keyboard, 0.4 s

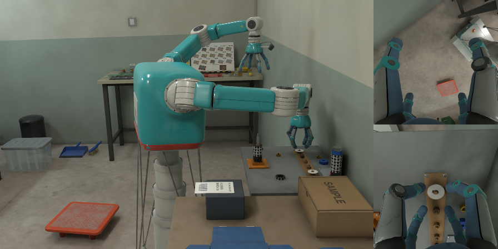R 442 540 1537, 0 100 -1, 65 -1 -76, 48, tips 0 -31 123, 31 0 123, 0 30 123, -30 0 123. L 323 288 1961, 0 100 0, 19 0 -98, 126, tips 0 73 123, 73 0 123, 0 -73 123, -73 0 123. Base. Camera 583, -1 28 96, 100 4 0

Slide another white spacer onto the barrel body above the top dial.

R> f7
